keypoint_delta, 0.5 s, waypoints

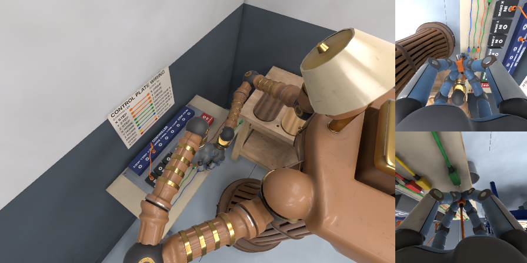R 47 1184 491, -38 87 -32, -2 -35 -94, 9, tips 0 -14 178, 15 0 178, 0 15 178, -14 0 177. L -7 850 376, 0 100 0, -99 0 -17, 12, tips 0 17 176, 16 -6 175, 3 -15 176, -16 5 175. Base. Camera 1221, -1 84 54, 100 1 0

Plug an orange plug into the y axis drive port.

R502464507501497490502503507t500529479i458500465m499458466r540500468 L480553490529500525504496521t504473480i468527474m478536469r535475471 B500500500
